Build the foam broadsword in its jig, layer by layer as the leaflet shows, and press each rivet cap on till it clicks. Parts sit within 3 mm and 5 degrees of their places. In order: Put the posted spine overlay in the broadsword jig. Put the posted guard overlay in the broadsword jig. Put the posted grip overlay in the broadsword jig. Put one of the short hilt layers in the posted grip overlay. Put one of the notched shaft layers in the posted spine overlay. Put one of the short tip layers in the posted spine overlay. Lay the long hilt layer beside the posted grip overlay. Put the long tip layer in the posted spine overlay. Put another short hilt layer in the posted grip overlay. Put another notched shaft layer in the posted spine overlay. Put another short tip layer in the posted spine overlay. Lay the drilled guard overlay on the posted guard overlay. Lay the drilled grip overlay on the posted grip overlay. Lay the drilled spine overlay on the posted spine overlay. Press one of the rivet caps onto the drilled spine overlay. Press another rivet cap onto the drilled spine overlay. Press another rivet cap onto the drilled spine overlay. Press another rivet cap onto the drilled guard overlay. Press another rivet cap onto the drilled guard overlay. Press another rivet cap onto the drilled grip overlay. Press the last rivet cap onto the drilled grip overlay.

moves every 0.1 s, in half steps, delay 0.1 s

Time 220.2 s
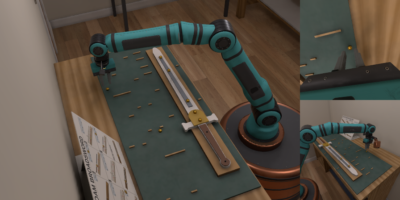C545 R434781565500600500406500465025

R502534501
R502530501
R502524501
R501516498
hold
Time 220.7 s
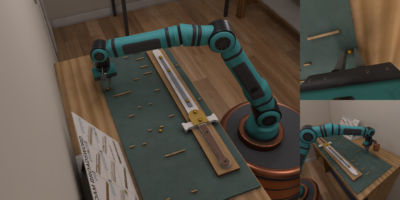C545 R434789566500600500406500465025

hold
hold
hold
R503498499500500500475
hold
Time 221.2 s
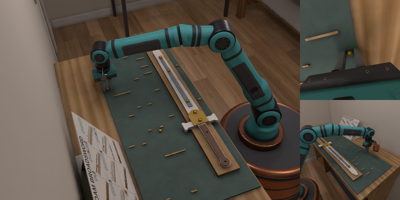C545 R434790565500600500406500465024

hold
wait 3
R502478501
R503454499
R509422495
R522402486
